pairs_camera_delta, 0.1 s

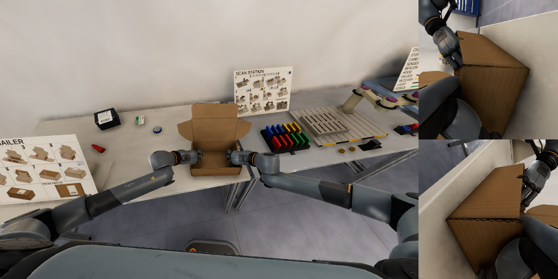R 143 93 752, 4 -5 100, -100 -3 4, 28, tips 18 28 122, 26 76 124, 6 70 123, -15 73 121. L -90 91 746, 0 -5 100, -100 2 0, 30, tips 17 -24 123, 26 -70 124, 6 -71 124, -15 -72 121. Base. Head 4 50. Camera 665, 0 -65 -76

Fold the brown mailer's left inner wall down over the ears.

R: position x=+0 y=-6 z=-2 rotation rx=+0.5 ry=-2.0 rz=-1.6 grip=+15 thumb thumb_x=+1 thumb_y=-11 thumb_z=+1 index index_x=+0 index_y=+2 index_z=+0 middle middle_x=+0 middle_y=+7 middle_z=+0 ring ring_x=-1 ring_y=+4 ring_z=-1 | L: position x=+0 y=+0 z=-3 rotation rx=+0.0 ry=-0.7 rz=-0.1 grip=+15 thumb thumb_x=+0 thumb_y=+8 thumb_z=+1 index index_x=+1 index_y=-7 index_z=+0 middle middle_x=+0 middle_y=-6 middle_z=+1 ring ring_x=-1 ring_y=-5 ring_z=+0 | base forward=+0 left=+0 turn_left=+0.0
